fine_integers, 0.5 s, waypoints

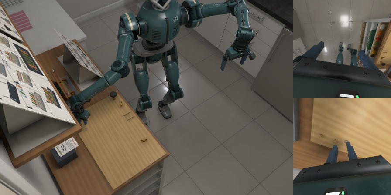R 403 -637 73, 0 0 -100, 65 76 0, 28. L 540 209 391, 0 0 -100, 0 -100 0, 110. Base. Camera 1265 -565 1403, -55 21 -81, 35 94 1
40310,-63669,7285,-10893,-29421,-1,2840,54000,20942,39107,31415,-4,1,11000,0,0,0

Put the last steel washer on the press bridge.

42173,-63237,4496,-10784,-29480,4,2890,53987,20947,39107,31416,-3,-3,11000,0,12,1
